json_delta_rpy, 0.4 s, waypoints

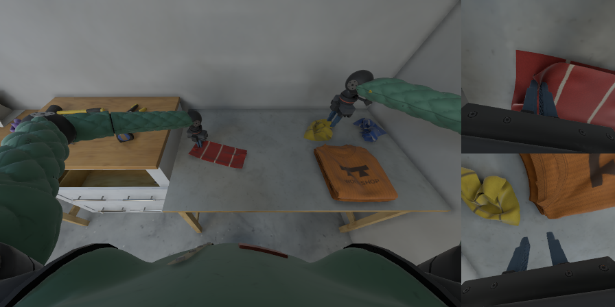R 738 -517 1021, 0 1 -100, -100 0 0, 32. L 757 189 815, -1 -1 -100, -29 -96 1, 6. Base. Head 0 53. Camera 138 -3 1553, 60 0 -80, 0 -100 0

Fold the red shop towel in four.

{"right": {"position": {"x": 0.0, "y": -0.1, "z": 0.0}}, "left": {"position": {"x": -1.3, "y": -3.0, "z": 29.6}, "rotation": {"roll": 0.0, "pitch": 0.1, "yaw": 0.0}, "grip": 0.01}, "head": {"pan": -0.1, "tilt": 0.0}}
